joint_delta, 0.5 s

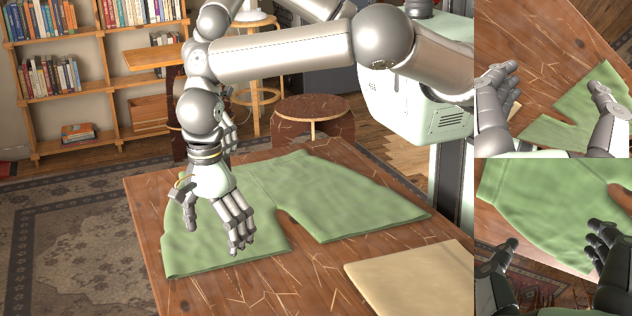R joints 130 23 -127 101 -64 33 39, 536 -142 949, -2 1 -100, -56 83 2, 101, tips 0 -62 145, 23 57 146, 0 57 146, -23 57 146. L joints 123 27 -129 74 -78 34 -106, 626 278 957, -2 1 -100, 56 -83 -2, 102, tips 0 62 146, 23 -58 147, 0 -58 147, -23 -58 147. Torso joints 623. Base. Camera 799 1172 1509, -22 -88 -41, -96 28 -8

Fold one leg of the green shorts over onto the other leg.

R456562483487481453248485t500507500i500492500m500492500r500492500 L436433522445524493713485t500493500i500509500m500509500r500509500 T502 B500500500
